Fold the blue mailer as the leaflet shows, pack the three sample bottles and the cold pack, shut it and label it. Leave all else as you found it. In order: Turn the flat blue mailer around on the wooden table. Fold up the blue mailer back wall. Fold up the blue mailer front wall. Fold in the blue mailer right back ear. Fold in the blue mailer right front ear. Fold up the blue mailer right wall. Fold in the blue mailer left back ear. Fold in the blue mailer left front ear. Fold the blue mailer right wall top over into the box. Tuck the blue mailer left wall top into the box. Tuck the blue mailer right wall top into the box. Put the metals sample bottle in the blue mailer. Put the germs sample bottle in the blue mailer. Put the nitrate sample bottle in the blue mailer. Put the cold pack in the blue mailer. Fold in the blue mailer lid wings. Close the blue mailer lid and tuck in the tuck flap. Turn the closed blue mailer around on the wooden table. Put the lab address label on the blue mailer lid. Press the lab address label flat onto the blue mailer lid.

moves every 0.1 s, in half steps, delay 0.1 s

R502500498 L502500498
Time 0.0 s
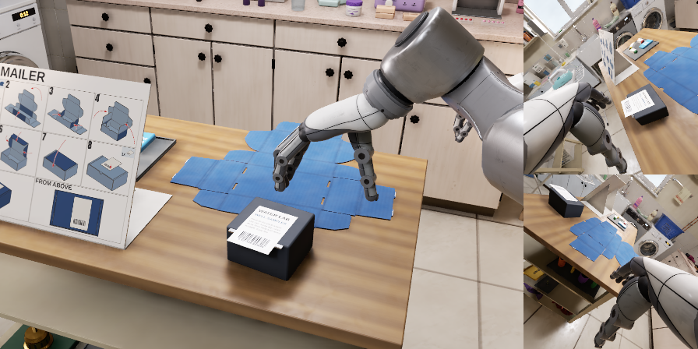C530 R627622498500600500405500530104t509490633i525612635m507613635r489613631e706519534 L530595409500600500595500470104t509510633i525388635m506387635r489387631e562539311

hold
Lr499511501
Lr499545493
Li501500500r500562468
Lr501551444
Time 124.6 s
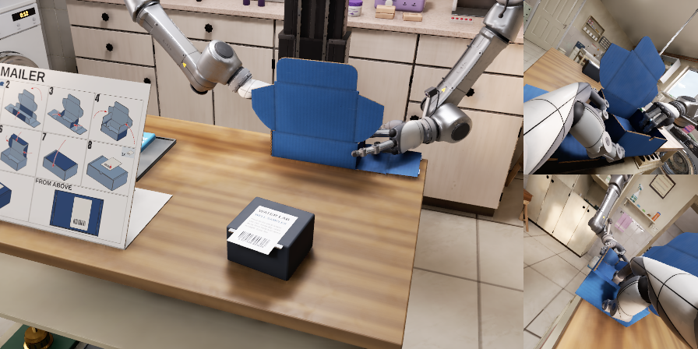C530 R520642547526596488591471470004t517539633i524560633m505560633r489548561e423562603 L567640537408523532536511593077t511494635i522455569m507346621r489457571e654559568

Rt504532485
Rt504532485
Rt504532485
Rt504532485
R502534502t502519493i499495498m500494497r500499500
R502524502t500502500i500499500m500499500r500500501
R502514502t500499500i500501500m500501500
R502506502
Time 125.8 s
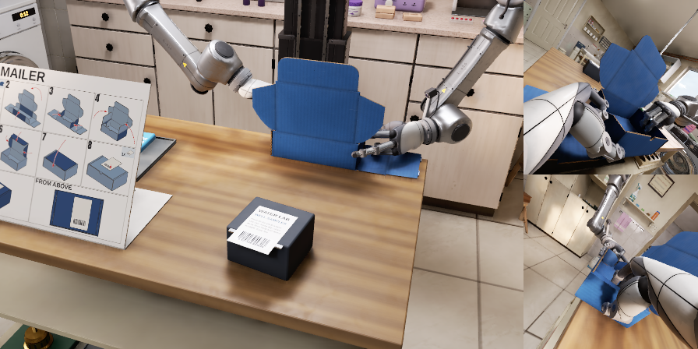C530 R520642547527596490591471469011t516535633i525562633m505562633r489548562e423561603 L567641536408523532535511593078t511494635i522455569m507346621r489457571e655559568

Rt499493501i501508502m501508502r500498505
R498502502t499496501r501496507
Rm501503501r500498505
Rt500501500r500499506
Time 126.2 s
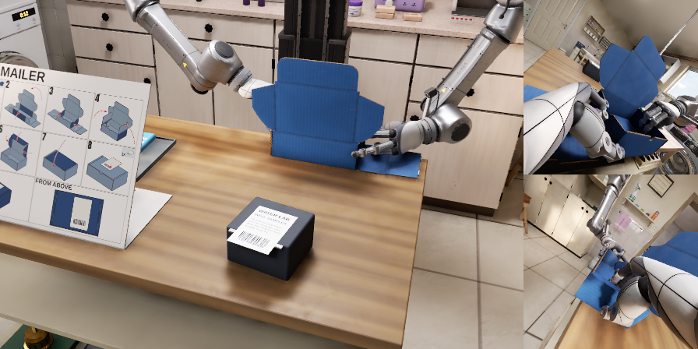C530 R520642547527596491590471469026t515528634i526571635m506570635r489544568e423561603 L567641536408523532535511593078t511494635i522455569m507346621r489457571e655559568

R500504502i500501500r500499507
Rr500499507 Lt499508501m498501500
Lt498514499m496501500
Rr500501504 Lt497518496
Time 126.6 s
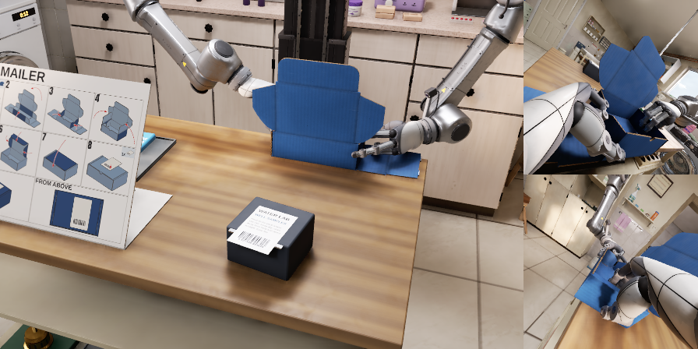C530 R520641547527596490590471469026t515529634i526572635m507572636r489542574e423561603 L566640536408523532535511593085t510502635i522455569m504347621r489457571e655559568

Rr500501502 Lt497523491
Lt498515494m501500500
Rr500501501 Lt499506498m504500501
Rr500501501 Lt500498501m506500501
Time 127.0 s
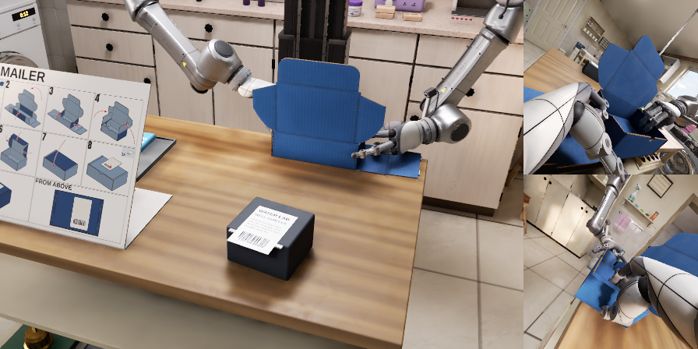C530 R520641547528596490590471469026t515529634i526572635m507572636r489542574e423561603 L566641536408523532535512593104t507522628i522455569m504346621r489457571e655560568

Lt500498501
Rr500501501 Lm503502502
Rr500501500 Lm500503502
Lm497502501
Lm494500499
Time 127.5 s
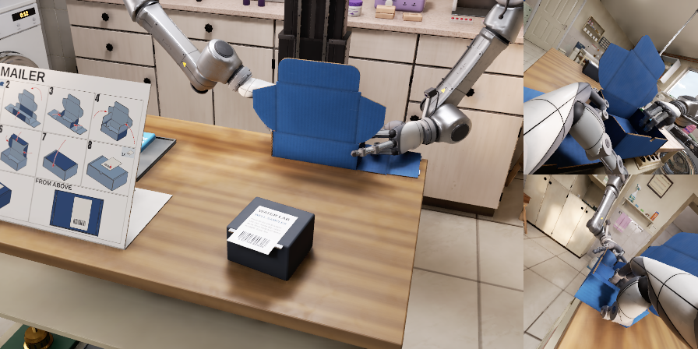C530 R520641547527596490590471469026t515529634i526572635m507572636r489544572e423561603 L566641536408523532535512593103t507520629i522455569m508347622r489457571e655560568

Rr501500500 Lm493500499
Rr501500500 Lm495500499
R500500502502502502500t500499500i500502500m500502500r500499500 Lt500501500m501500500
R500466502506512511500t499495500i500505500m500505500r499500500 L501502504t500502499m504500500
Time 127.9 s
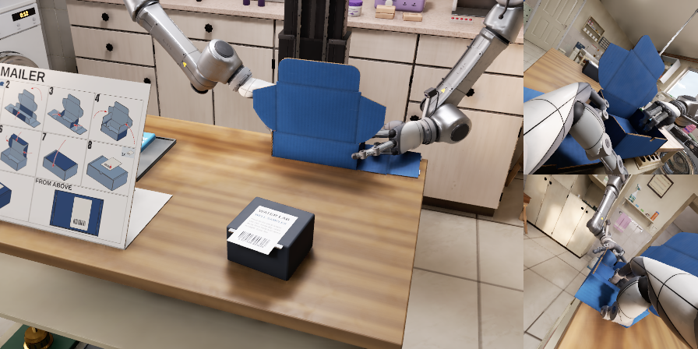C530 R520641547527596490590471469026t515529634i526572635m507572636r490544572e423560603 L566641537408523532535512593103t507520629i522455569m501347620r489457571e655560568

R504428501510524520500t499492500i500508500m500508500 L502502508
R514428497511538522500t498490500i500510500m500510500 L502500512
R525452495510550520500 L502500512
R531476490508558519500 Lm501500501
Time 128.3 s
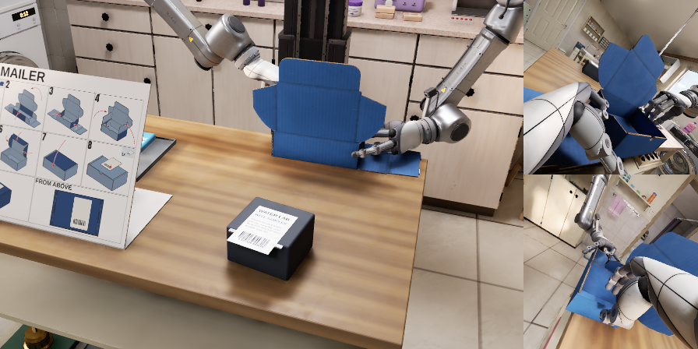C530 R522629546513599493583485447046t514520634i526582635m507582636r489544572e430531587 L567641538408523532535512593104t507522628i522455569m505347620r489457571e656560569

R534492485505562515500 L504500501
R536502484505562513500e606460449 L534496485
R536508486505560513500e610472457 L568490472
R534522489503552514500 L583484495
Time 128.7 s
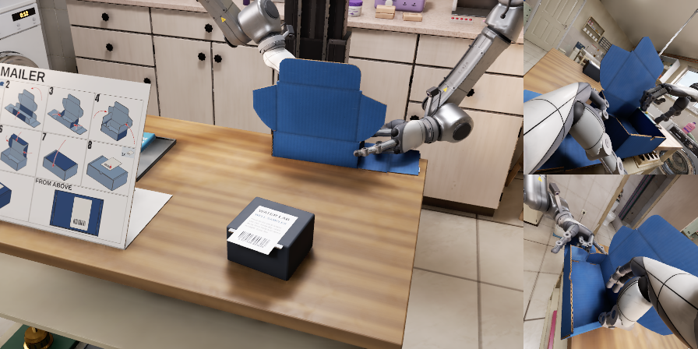C530 R528627542500600496551496414050t513518634i526584635m507584636r489544572e452520576 L572640536408523532535512593104t507522628i522455569m505347621r489457571e657557569

R531542490502540512500 L581478526498502498500
R525568491501522506500e559558490 L559474527483510485500t500501500
R517586494e527588505 L532472508465522470500e523434495
R508580498e499598515 L519472494459528461500
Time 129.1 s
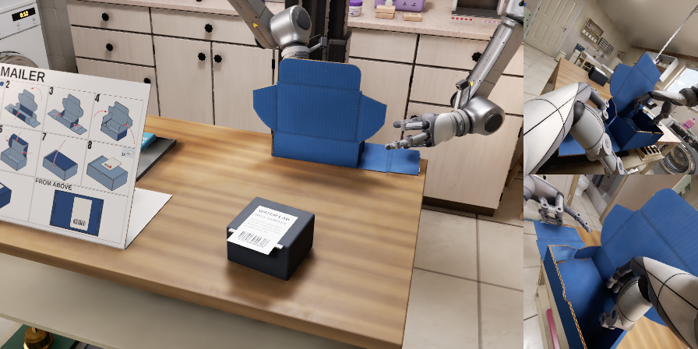C530 R534638540493600499529501404050t513518634i526584635m507584636r489544572e464532573 L587635539412533534541517590104t507522629i522455569m505347621r489457571e665546572

R502560500e486584519 L518470490457530460500
R503536504e489554515 L521470492455532460500
R500522508 L521470492457530460500
Ri501502501 L518474490457528460500
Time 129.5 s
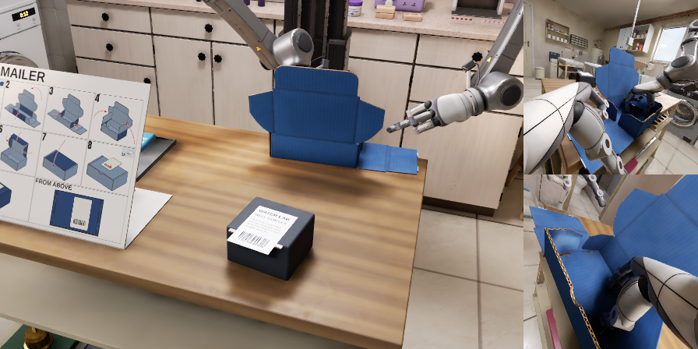C530 R535647539493600498529500404048t513519634i525582634m507584635r489544572e462542576 L593630537435568534566528570104t507523628i522455569m505347621r489457571e669530573

L516476490457528462500
L511482494472520475500
Ri501503502
Rt500499500
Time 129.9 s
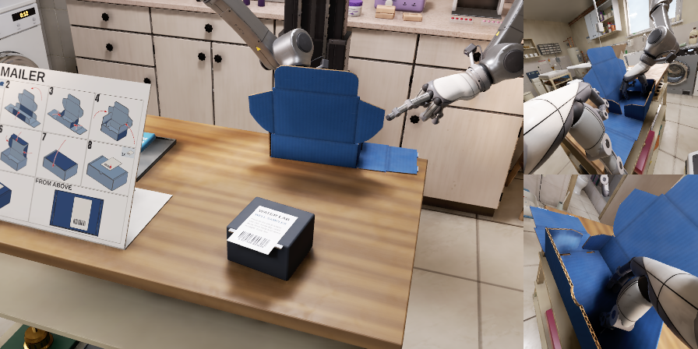C530 R535647539493600498529500404048t513519634i525582635m507584635r489544572e462542576 L597627535458588523582526551104t507523628i522455569m505347621r489457571e671522575

hold
Rt500499500
Ri502505501
L498500502
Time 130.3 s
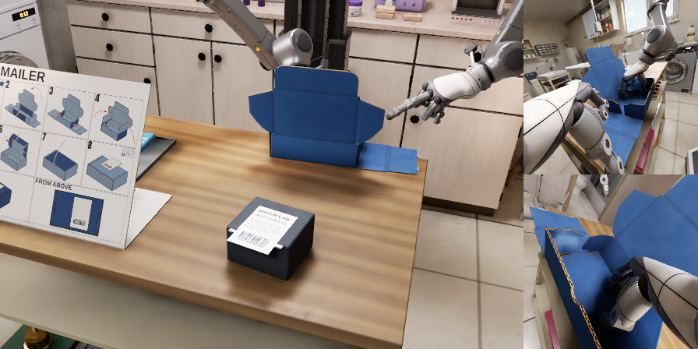C530 R535646539494600497529499404048t513518634i525582635m507584635r489544572e461542576 L597627535458587524582526551104t507523628i522455569m505347621r489457571e671522575

Ri502505501
Ri502506501
L498502500
hold
Ri502507501
Lt502483506i500503526m501541513
Lt502484506i502484556m501543514
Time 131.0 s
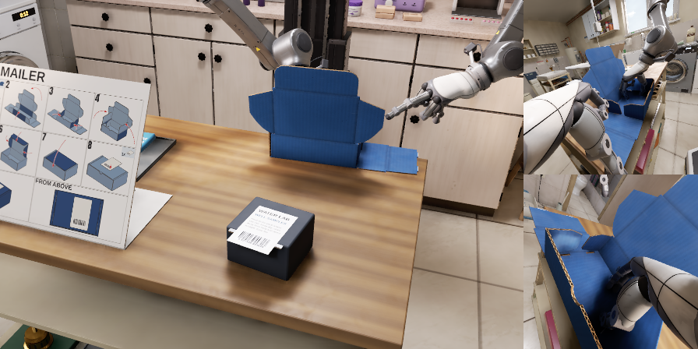C530 R535646539494600497529498404048t513518634i525582635m507584635r489544572e461542576 L597627535458587524582526551094t508519630i521459576m506358628r489457571e671522575

Rt500498501i502508501 Lt501491503i504448562m501529507
Li504433535
Ri503508501
hold
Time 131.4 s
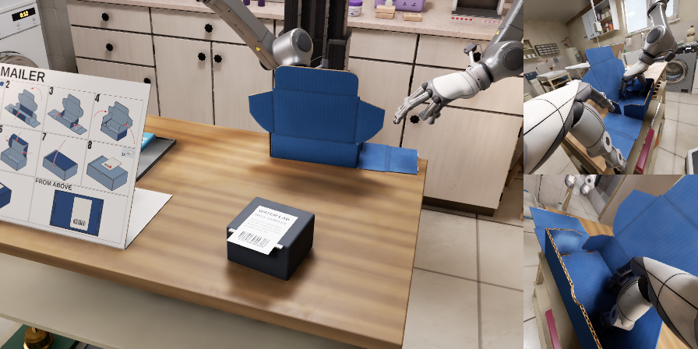C530 R535646539494600497528499404048t513519634i525582635m507584635r489544572e461542576 L597627535458587524582526551102t509510633i526395636m507387635r489457571e671522575

Ri503508501 Li500495499
Ri503509501
Rt499497500 Li500498499
Lt502485501i499495499m500513501
Rt499496500 Lt504475503i499497499m500516501
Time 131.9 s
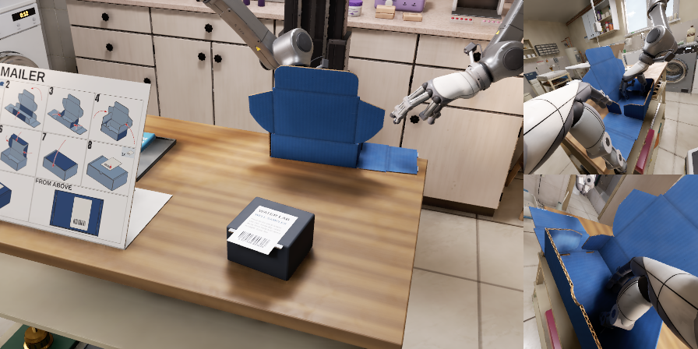C530 R535646539494600497528499404048t513519634i525582635m507584635r489544572e461542576 L597627535458587524582526551100t509506634i526388635m507391635r489457571e671522575

Ri503510500 Lt505467503m501513502
Lt506467499i500498500m501515499
Lt507463492i500499500m499515498
Lt507465488i500499500m497515498
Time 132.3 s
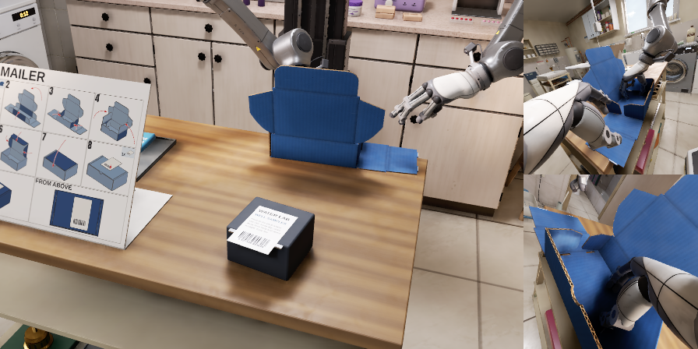C530 R535646539493600498528499404049t513519634i526584635m507584635r489544572e461542576 L597627535458587524582526551047t517462633i525385634m507413635r489457571e671522575

Rt499495500i502509501 Lt507467483i500499500m498514496
Lt507471479m499514495
Lt506475477m500514495
Lt505480478m500513494
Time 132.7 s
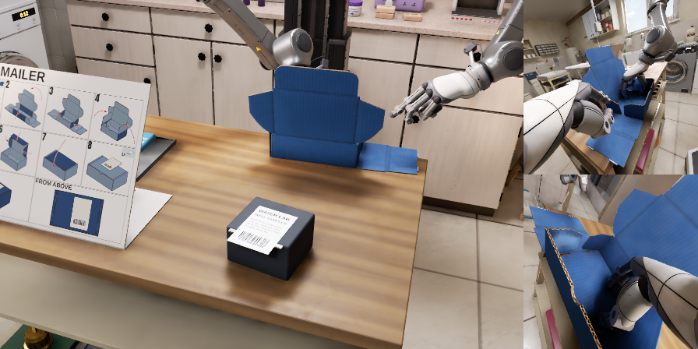C530 R535647539494600497529499404049t513519634i526584635m507584635r489544572e461542576 L597627535458587524582526551000t525422609i525385634m505431630r489457571e671522575

Ri502509502 Lm500513493
Lm500512493
Rt499495501i501509502 Lm500511492
L509506504492500500500t501497495m501511491
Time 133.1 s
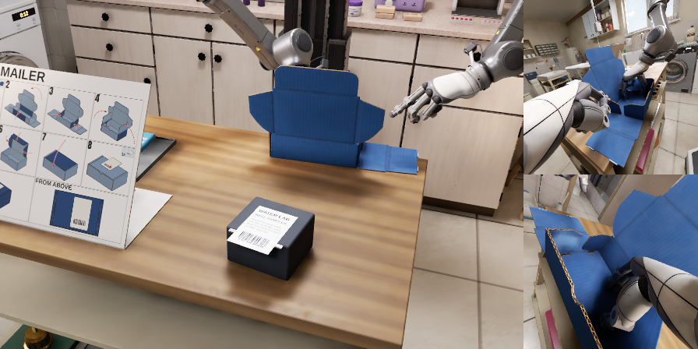C530 R535646539494600496529498404050t513517634i526583636m507584635r489544572e461542576 L597626535458587524582526551000t528413599i525384634m505448620r489457571e671522575

L531516510474502501500m501510491
L546524517462504504500m502509490
Ri502510500 L551526518458504505500m500508490
Ri502510500 L550526516456504505500m500508489
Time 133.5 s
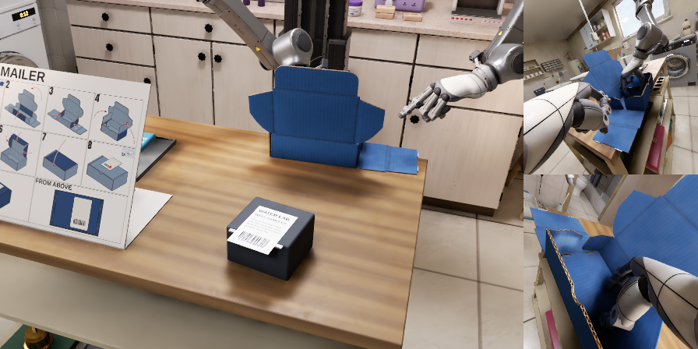C530 R535646539494600497529498404050t513517634i525583636m507584635r489544572e461542576 L606631537456590502582540541000t528413599i525384634m507460607r489457571e677525583

L550524514456504505500m499507489
Rt499496500 L550526514456504503500m500506489
L545528511458504503500m500505489e508524519
L543542510462504504500m500503491e500542508
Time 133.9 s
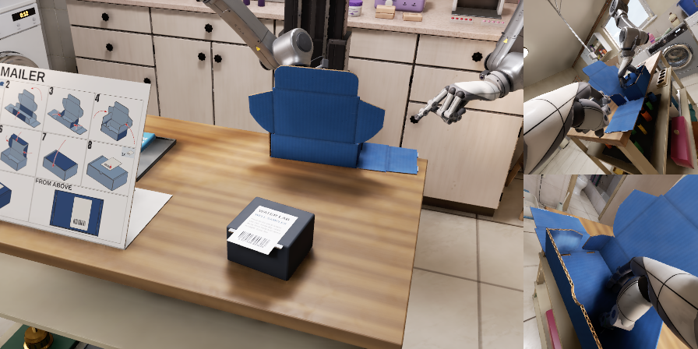C530 R535646539494600497529499404050t513518634i525584635m507584635r489544572e461542576 L616635538452584475582553523000t528413599i525384634m506469593r489457571e680531590

L540566504470502504500m500500493e493568504
L535590503476502503500m500499495e481590498
Rt499496500 L529602500480502500500m500498496
L520594498485500499500m500498496
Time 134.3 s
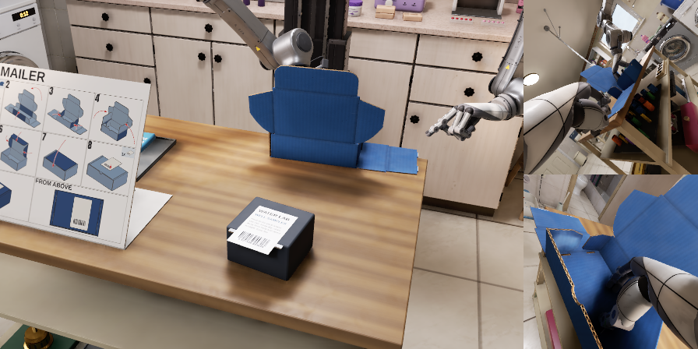C530 R535646539494600497529499404050t513517634i525584635m507584635r489544572e461542576 L625652538449576459580559510000t528413599i525384634m506469585r489457571e676549590

L506570499m500498496
Rt500497500 L491546496m500498495
L476528491
L467516488m500498495
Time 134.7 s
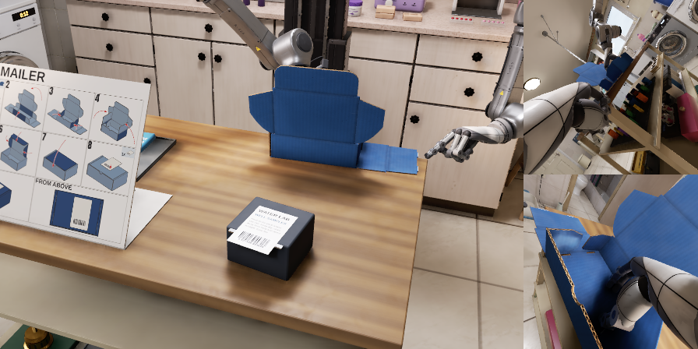C530 R535646539494600497529499404050t513517634i525584635m507584635r489544572e461542576 L623664537449575457580559508000t528412599i525384633m506466582r489457571e671561589

L463506487
L465486489504506497500m500498495
L477458488509518496500
L482438483515528493500m501498496e501434457
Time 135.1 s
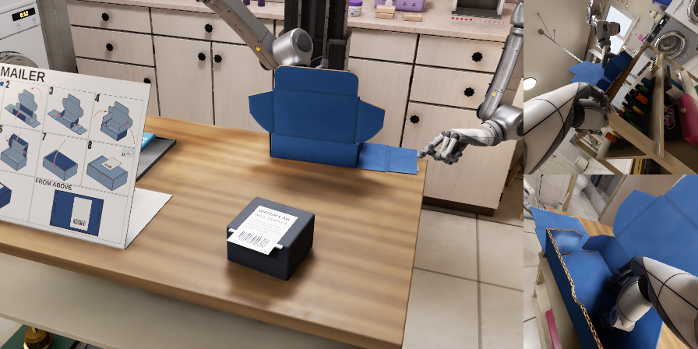C530 R535646539494600497529499404050t513517634i525584635m507584635r489544572e461542576 L617660535449577463582557505000t528412599i525384633m505465579r489457571e671557586

Rt500498500 L480436472521534492500m501498496e486436442
L476438464527538490500i500501501m500498496e470446433
L470440463529538490500i500502501m500498496
L464442467526536488500m500498496
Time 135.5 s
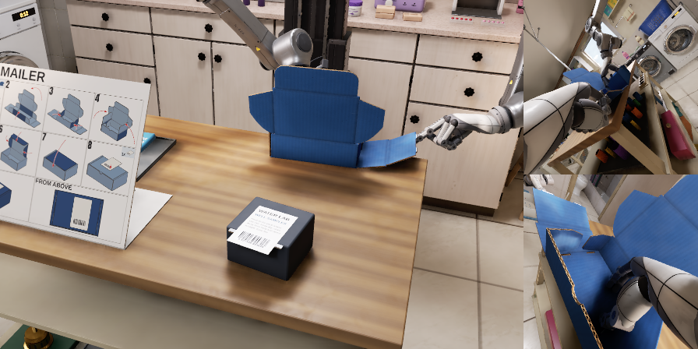C530 R535646539494600497529499404050t513517634i525584635m507584635r489544572e461542576 L611647529448585490585551492000t528412598i525385634m505463577r489457571e666545573

Ri503510501 L457444468522536487500m501498496
L462456473516528490500i499500500m501498496
L479478486509514494500m501498496
Lm500498496
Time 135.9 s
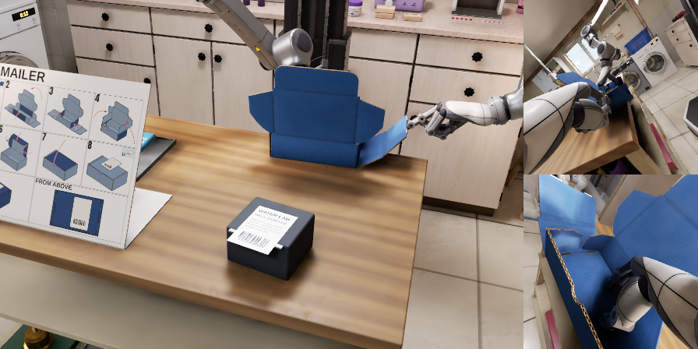C530 R535646539494600497529499404050t513517634i526584635m507584635r489544572e461542576 L605638524455589509587546481000t528412598i525384634m506461574r489457571e658539564

Lm500497496
hold
Rt500499501 L485488505500502498500t493531525i500535501m500494533
L457462517499506494500t487562534i501536500m501461561
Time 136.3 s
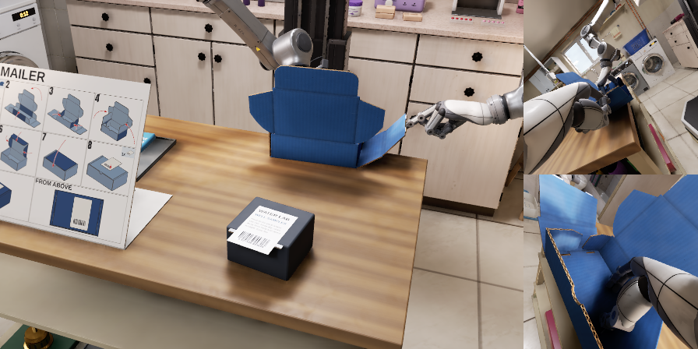C530 R535646539494600497528499404050t513517634i526584635m507584635r489544572e461542576 L603637525455589510587546480000t527417604i524396637m505461579r489457571e659538563

Ri502510501 L437448521498506492500t487561529i501527496
L437456519t492540512i501509496m501466524
Ri502509501 L442470516t497519502i501502499m501485505e497468495
L442478514t499509500i500493502m501488504e492478491
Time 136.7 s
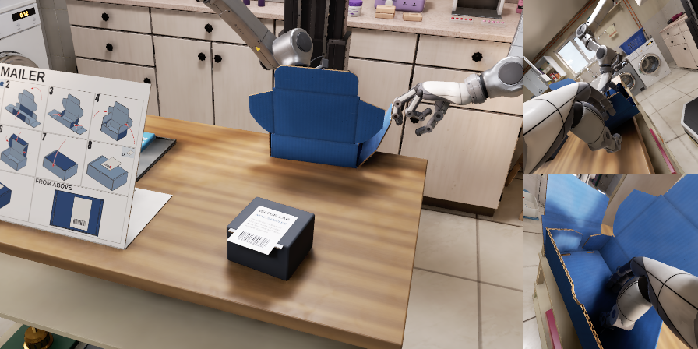C530 R535646539494600497528499404050t513518634i526584635m507584635r489544572e461542576 L590627529459591510588542478042t514479634i526424632m506419633r489457571e660528563

L444484514t499506500i500490503m501489503e492490491
L448490513500500500500e493494493
L453492512500500502500m500496501e493500493
L457492511501500506500e493506493
